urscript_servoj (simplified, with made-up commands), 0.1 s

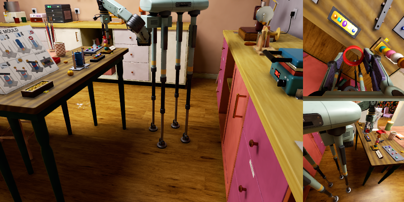R joints -72 111 50 120 49 109 -72, 524 17 1035, -1 -1 -100, 16 -99 1, 55. Torso joints 570. Base. Camera 648 1724 1285, -24 -87 -43, -96 27 -1
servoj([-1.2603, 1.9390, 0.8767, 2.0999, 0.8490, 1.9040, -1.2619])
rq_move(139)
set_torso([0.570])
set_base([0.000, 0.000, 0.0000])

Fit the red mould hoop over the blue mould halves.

servoj([-1.2858, 1.9438, 0.9442, 1.9642, 0.9366, 1.9424, -1.1692])
rq_move(158)
